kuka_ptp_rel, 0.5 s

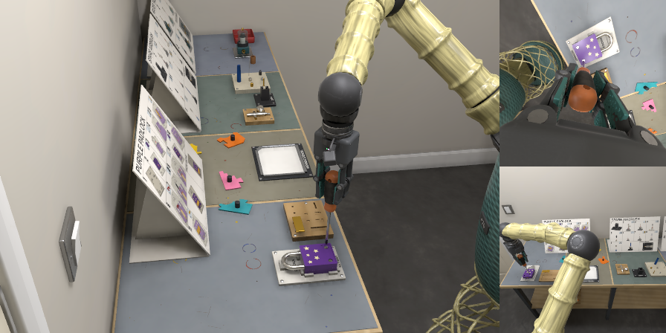R joints 132 21 73 107 -52 -80 18, 582 86 204, -1 0 -100, 86 -51 -1, 30. Torso joints 478. Base. Camera 679 1081 930, 7 -83 -56, -100 -8 -1

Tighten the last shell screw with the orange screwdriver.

PTP_REL {A1 -8.41, A2 1.22, A3 9.38, A4 -1.05, A5 -5.53, A6 -7.93, A7 -55.70}
GRIP(21.0)
